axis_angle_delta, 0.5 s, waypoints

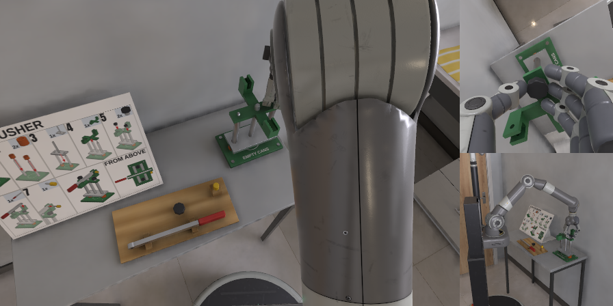R 681 -23 225, 1 0 -100, -99 15 -1, 29, tips 0 -26 176, 30 20 177, 0 27 178, -30 20 177. Base. Camera 169 170 804, 49 -8 -87, -4 -100 7

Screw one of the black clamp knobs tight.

position: 0.0 0.0 -0.1; rotation: 0.18 0.98 -0.06 0.5; gripper: 4.5; thumb: 0.0 -0.9 0.0; index: 0.0 1.0 0.1; middle: 0.0 0.6 0.0; ring: 0.0 1.1 0.1
base: 0.0 0.0 0.0
